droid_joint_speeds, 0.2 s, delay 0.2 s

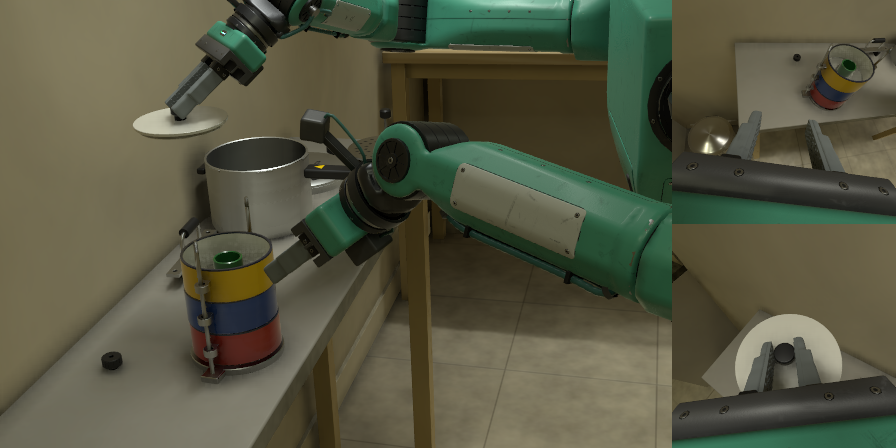R joints 89 18 -72 92 -126 69 44, 719 64 351, 68 41 -61, 52 -86 1, 22. L joints 76 90 -70 132 -102 46 22, 525 349 263, 69 -35 -64, -44 -90 1, 50. Torso joints 654. Base. Camera 328 1273 704, 15 -91 -39, -99 -13 -7

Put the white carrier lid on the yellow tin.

[-0.16, -0.02, -0.23, 0.43, -0.34, 0.09, 0.48, 1.00, 0.01, -0.01, 0.01, 0.00, 0.01, 0.02, 0.00, 0.54, -0.005, 0.000, 0.000, 0.00]
